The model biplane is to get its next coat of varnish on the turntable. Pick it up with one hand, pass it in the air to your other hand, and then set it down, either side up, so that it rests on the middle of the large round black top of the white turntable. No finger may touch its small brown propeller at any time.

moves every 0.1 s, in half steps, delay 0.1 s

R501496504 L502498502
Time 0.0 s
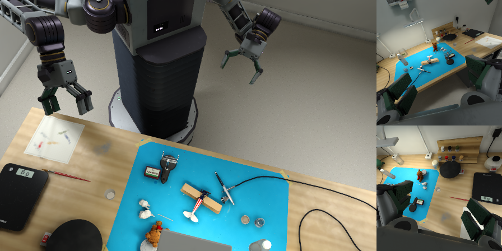C561 R433690357524574437410542515112e353671464 L566702415456546423412495548112e602752524

R501502504 L500502502
R502516502e500516498 L499516504e500518500
R500532502e501536496 L501534504e500536500
R500544502e500546498 L502546502e498548502
R500544502e500542500 L500544502e497544504
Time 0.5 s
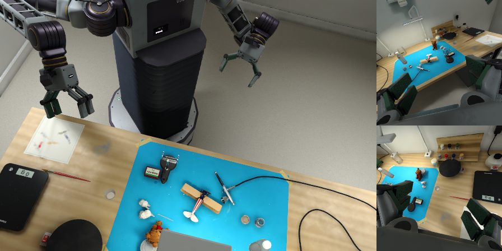C561 R433695357524574437410542515112e353674465 L567708415456546423412495547112e602756525

R501542504e500538500 L500542502e499542504
R501538504e500540498 L501538504e500540500
R500530502e499540496 L501532504e503538495
R500518502e500536492 L500520502e506530489
Le504514491
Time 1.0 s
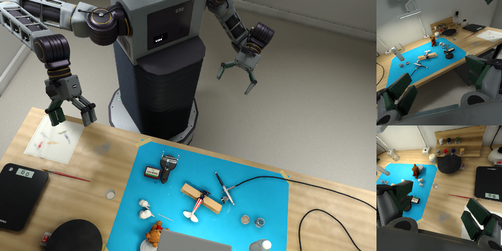C561 R433707357524574437410542515112e353686465 L566720415456546423412495548112e601768525

hold
L501496504
hold
hold
R504498503500496502460 L498500487500500500460
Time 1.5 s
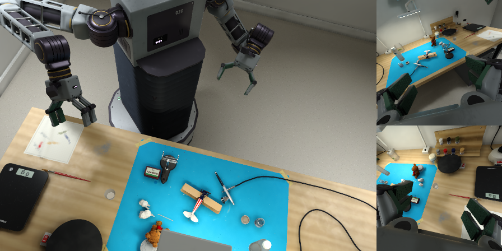C561 R433707357524574437410542515112e353688464 L566720415456546423412495548112e602770524

R507498504500492502460 L494502470502500498460
R514500503497486504460 L490506447505500497460
R518500502497480505500 L489510426505500495500
R522500500497474505500 L485510411505500495500e500482418
R526500501497472505460 L484512407505500495500e493480415
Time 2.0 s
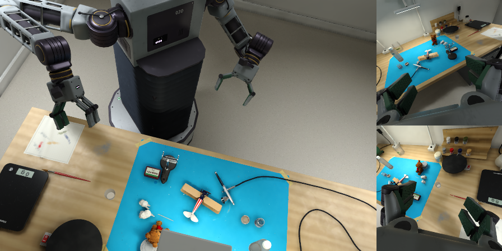C561 R437707357529574439408538503094e353689463 L564722401457550425412495548111e604767514

R526500503496470507473 L483514405507500493460e489478416
R526498503496470507500 L483514405506500493460
R526498503496470507500 L483514405505500495472
R528500504496470507500 L485518405505500495500
R528500504496470507500 L483520405506500493500
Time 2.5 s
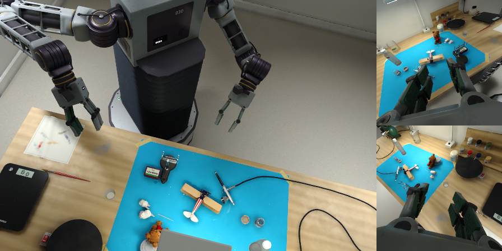C561 R444708356540575447408531476058e352691457 L559727374459558430413497549044e601760491

R526500503496470507500 L481522404506500493500
R526500503496470507500 L480524406507500495500e465468430
R526500503496470507500 L482528409507500495500e461468433
R526500501496470507500 L480532410506500493500e460464437
R526500503496472507500 L480534410506500493500
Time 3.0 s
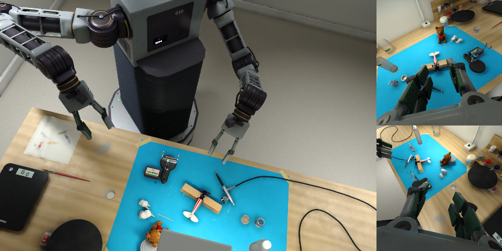C561 R451709356548577457417523449058e352693448 L553735347461566435413498550044e593750471

R526500503496472507500 L480540416505500495500
R524500503499474506500 L481546423505500495500
R520500504499478504500 L482546439503498495500
R516498503497482504500 L483542456501498496500
R511496504497488504500 L489532473500500498500
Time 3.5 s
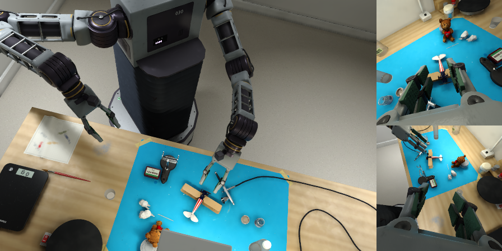C561 R457710356552579468430518430058e354693439 L547748326465571440413500550044e582739457

R507496506500492502500 L493522486
L497510495
hold
hold
hold
hold
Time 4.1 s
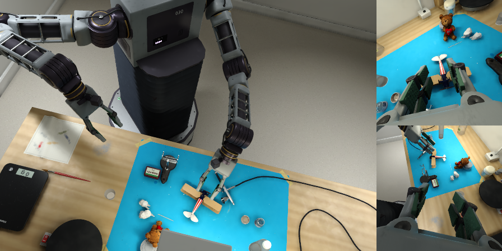C561 R458710356553579470434516427058e354693437 L546752323465572440414500550044e579738455

R502496502 L501494504
R501494504 L501492504
hold
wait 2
L496502499
L493510494
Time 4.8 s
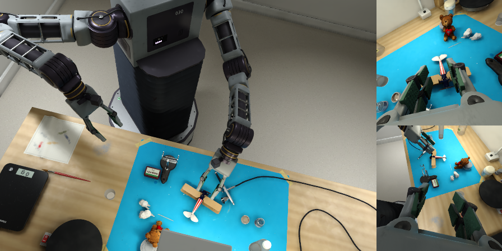C561 R458710357553579470434516427058e354693437 L546752323465572440413500550044e579738455

L487522485
L484530476
L481534474
L483532474
L484528476
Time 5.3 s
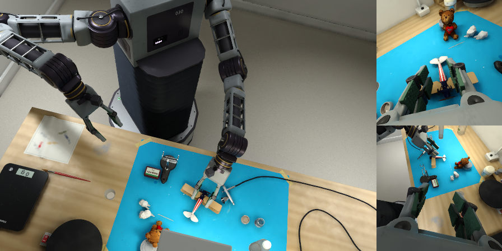C561 R458710357553579470434516427058e354693437 L542760317465572440414500550044e573736452

L486524479
L489520483
L492514488
L495508493
L496504499
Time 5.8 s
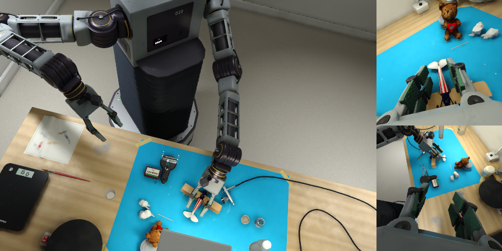C561 R458710357553579470434516427058e354693437 L539767311465572440414500550044e566731447

L500500502
hold
hold
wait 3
L499496506
hold
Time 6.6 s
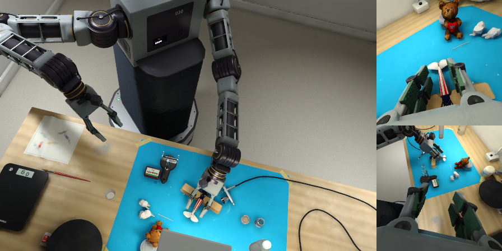C561 R458710357553579470434516427058e354693437 L538767311465572440414500550044e565730447

hold
hold
L501496504500500500460
L501496504500500500460
L499496504500500500460
L499496504500500500472
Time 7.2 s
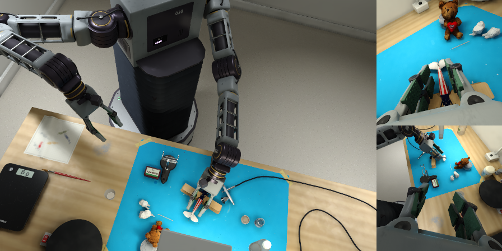C561 R458710357553579470434516427058e354693437 L538767311465572440414500550028e565731447

hold
hold
R507496504 L501490504
R519498506498498502500 L501482504
R537500510498496502500e509504465 L501470504
R556500514500494502500e516508444 L499458506
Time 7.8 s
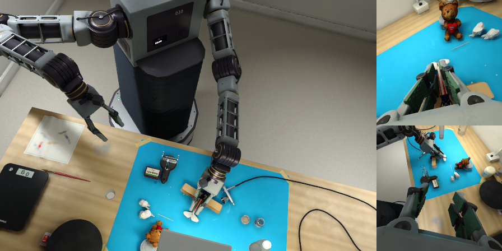C561 R460710357553579470434516426058e355693435 L538766311465572440414500550013e565730447

R574502517499492504500 L500442510502500498500
R587504516497490504500 L500430512504500499500e500474492
R593506515498490502500 L498424518507500497500e498470489
R595504513500490502500 L495422525509502498500
R592504509500490502500 L493426533509502496500
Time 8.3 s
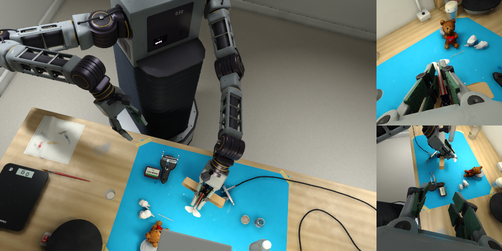C561 R481712360553581473440513421058e363695415 L538751313466574442413499550013e567726446

R593508505498490502500 L491434543511500496500
R590508498498490502500 L490442549511500498500
R586510491497490504500 L489454553509502498500
R575510485498492502500 L490470551507502497500
R559510479 L491484545507502497500
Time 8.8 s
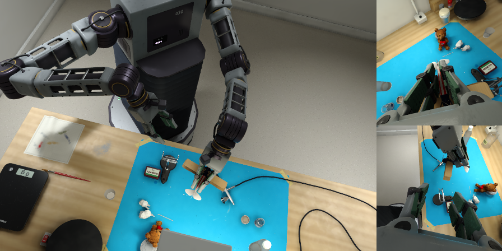C561 R505714359553582478447511416058e382701390 L536735324468580448414498550013e573724447

R539506477498498500500 L493492535506502499500
R522504482e522500484 L495494525e496510501
R508500489 L497496516502500500500e496506501
Le495498497
R500496502
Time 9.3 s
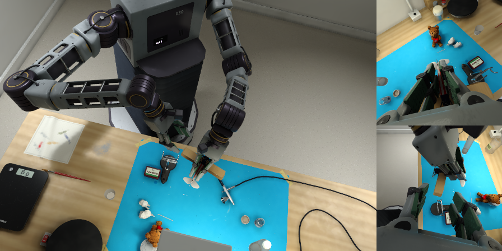C561 R516717354553582479449510415058e391703383 L534733332469582452414497551013e575727449

hold
hold
hold
R506504501
R513512497
R522524494500498500500
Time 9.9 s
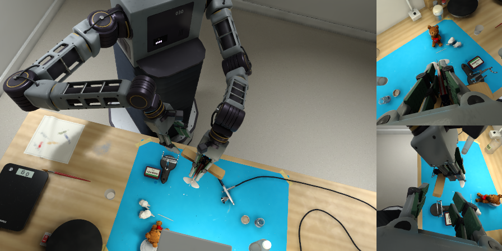C561 R516718354553582478449510415058e392703383 L534732332469582452414497551013e575727449

R526532491
R528534491500498498500
R524530493
R517524495
R515520499
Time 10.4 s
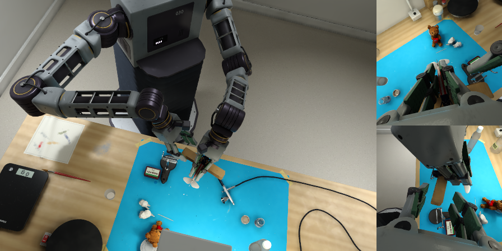C561 R523727351554582480451511414058e396706381 L534733332469582452414497551013e575727449

R510512500
R506506499
R504502501
hold
hold
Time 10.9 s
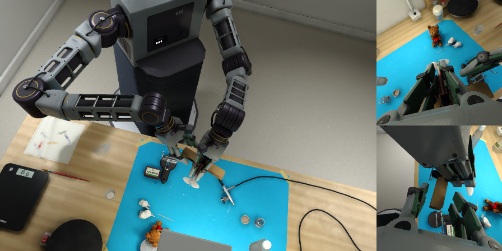C561 R525730350554582479450511414058e398707380 L534733332469582452414497551013e575727449

hold
R499496504500500500460
R500496502500500500460
R502496502500500500460
R502496502500500500460
R500496502500500502472
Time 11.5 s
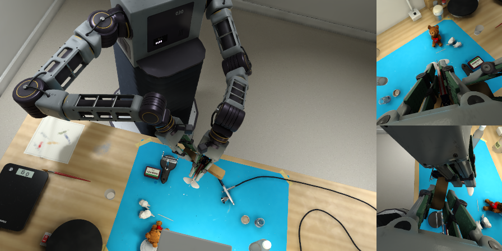C561 R525730350554582480451512414026e398707380 L534733332469582452414497551013e575727449

R500496502
hold
hold
L501498504500500498520
hold
hold
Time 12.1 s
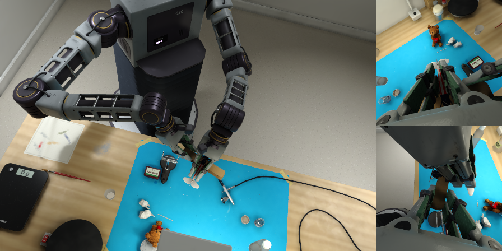C561 R525730350554582480450511414026e398707380 L534733332469582452414497551020e575727449

hold
L503490507
L506480511
L512464519
L520448524
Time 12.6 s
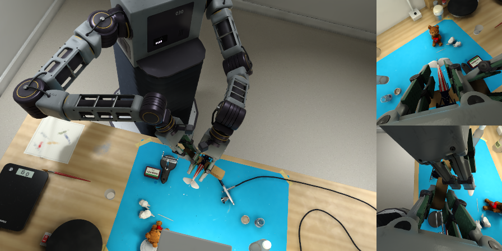C561 R525730350553582480450511414026e398707380 L535730333469582452414497551033e576727449

R494496509 L528434524
R482496517 L535426517
R462496515498504500500 L537432508
R437498499498508500500 L537444497
R418498479500514502500 L530460492
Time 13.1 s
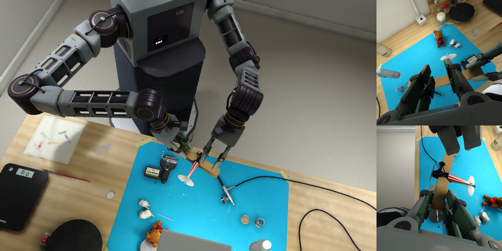C561 R519730352553582478449510415026e393707382 L543714336469582452414497551033e581719449

R412496460499520504500 L520474492
R417496446497524504500 L511486494
R421496439495524503500
R424496433495526505500
R425496430495526505500 L501498504
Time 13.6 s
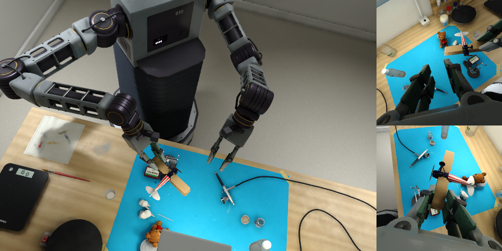C561 R496730338546582466433507426026e378702394 L547709334469582452414497551033e581713448

R427496430495526503500
R427498430495526503500
R425498430495526505500
R427500430495526505500
R426502432497526504500
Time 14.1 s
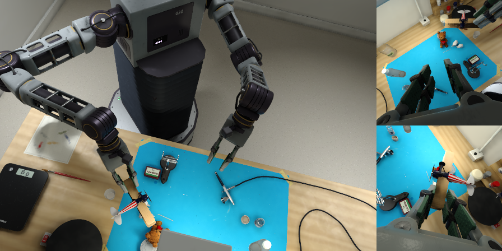C561 R475730318533582454417502445026e373700399 L547709334469582452414497551033e581713448

R426506434495526503500
R423508435495526503500
R423514437495526505500
R424526444495526505500
R427542457495526503500
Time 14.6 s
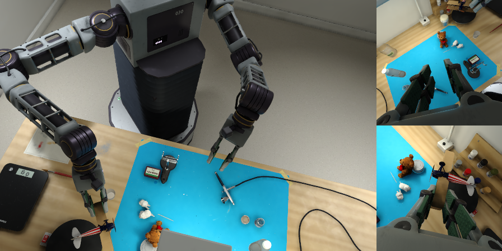C561 R454734299518581445406498467026e372700401 L547709334469582452414497551033e581713448

R435554470495522503500
R451562482495518503500
R469562492497512504500
R484554497498506502500
R494540501
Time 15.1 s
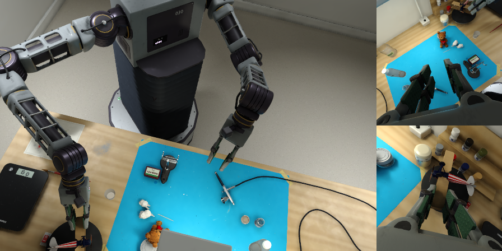C561 R441751292506580441402495483026e371700403 L547709334469582452414497551033e581713448

R497526504
R499514504
hold
hold
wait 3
R502494502
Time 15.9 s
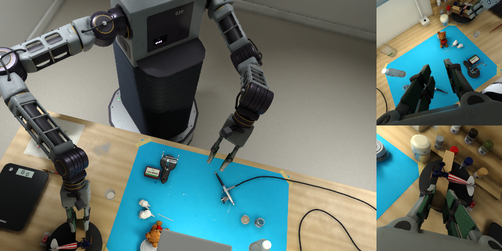C561 R440757291506580440402495483026e370701403 L547709334469582452414497551033e581713448

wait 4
R502500502502502500500
R502502502504502501500
R500502502
R499502504502500500500
R499502504
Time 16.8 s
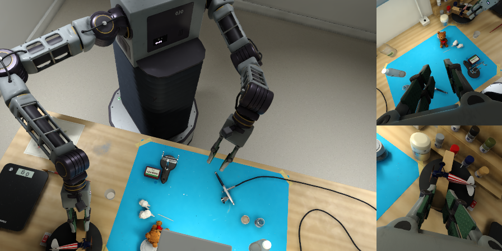C561 R440757291506581442401495484026e371701402 L547709334469582452414497551033e581713448

R502500502
R502500502
R501500504
R499500504
R500500502
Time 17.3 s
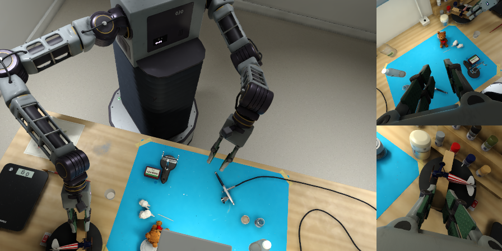C561 R440759291506581442401495484026e371702402 L547709334469582452414497551033e581713448

R500502502
hold
R500496502500500500500
hold
R502496502
hold
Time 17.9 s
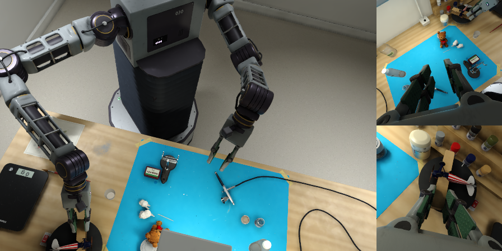C561 R440759291506581442401495484026e371702402 L547709334469582452414497551033e581713448

hold
hold
R502496502500498500526
hold
R499496504502500500500
hold
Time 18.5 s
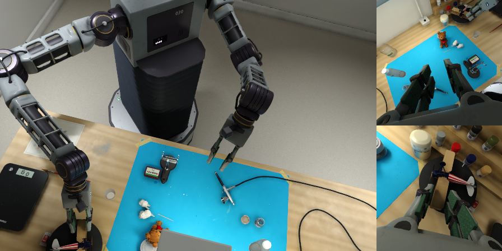C561 R440759291506581442402495483045e371702402 L547709334469582452414497551033e581713448

hold
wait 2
R501490506
R500484510
R498472518
R499460526
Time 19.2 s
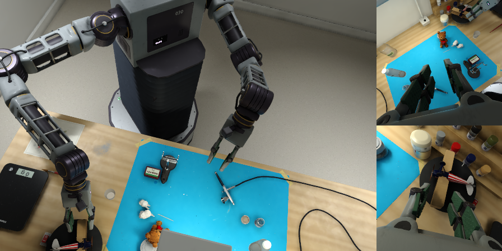C561 R440757293506582443401495484052e370701403 L547709334469582452414497551033e581713448

R497444534
R498432540
R497428542
R496426538
R497434534
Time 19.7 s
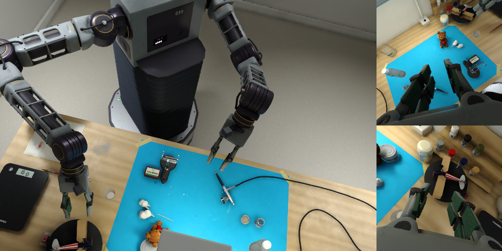C561 R439743301506581442401495484052e366696408 L547709334469582452414497551033e581713448

R499444526
R500460518
R500474512
R500484508
hold
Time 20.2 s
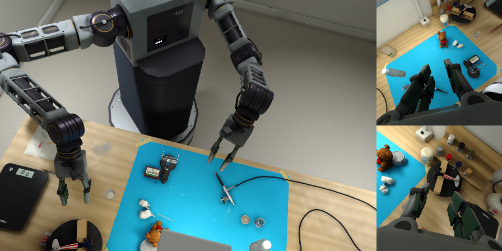C561 R439731307506582443401495484052e364694412 L547709334469582452414497551033e581713448

hold
R500496502
hold
hold
hold
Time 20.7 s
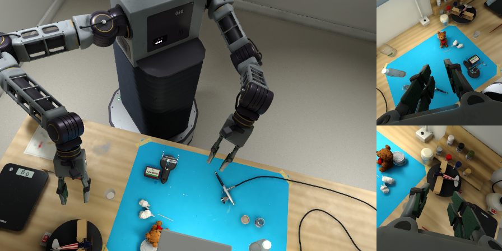C561 R439731307506582443401495484052e364694412 L547709334469582452414497551033e581713448

hold
hold
hold
hold
hold
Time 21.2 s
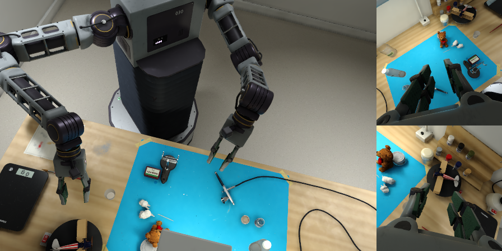C561 R439731307506582443401495484052e364694412 L547709334469582452414497551033e581713448

done
